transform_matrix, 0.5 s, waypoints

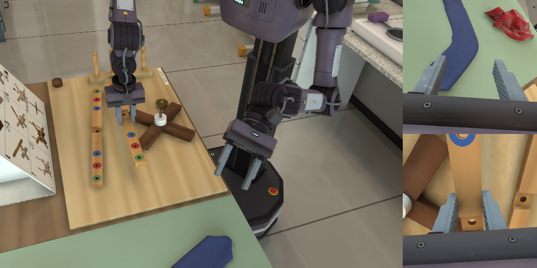R 547 -140 896, 1 0 -100, 85 -52 0, 29. L 638 307 1042, 81 16 -57, 41 -84 35, 60. Base. Camera 1166 566 1674, -62 -42 -66, -62 78 9
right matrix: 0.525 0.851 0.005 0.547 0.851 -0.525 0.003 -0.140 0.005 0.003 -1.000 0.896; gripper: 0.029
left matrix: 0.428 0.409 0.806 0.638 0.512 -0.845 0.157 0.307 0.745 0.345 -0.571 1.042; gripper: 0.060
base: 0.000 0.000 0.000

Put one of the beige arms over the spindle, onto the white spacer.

right matrix: 0.814 0.582 0.001 0.509 0.582 -0.814 0.002 -0.110 0.002 -0.001 -1.000 0.932; gripper: 0.000
left matrix: 0.428 0.409 0.806 0.639 0.511 -0.845 0.158 0.307 0.745 0.344 -0.571 1.042
